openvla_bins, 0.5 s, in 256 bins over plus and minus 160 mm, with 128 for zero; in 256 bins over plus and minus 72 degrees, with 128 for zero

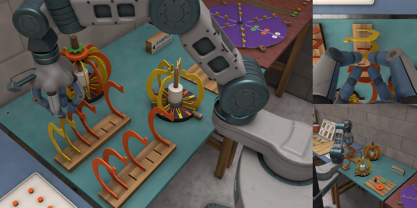R -250 10 794, 0 73 68, -12 -68 73, 22, tips 0 -20 158, 20 0 158, 0 21 157, -21 0 157. Base. Camera 748, 1 -73 -69

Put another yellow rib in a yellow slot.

125 145 143 128 128 128 36 128 128 128 128 128 128 128 128 128 128 128 128 128 128 128
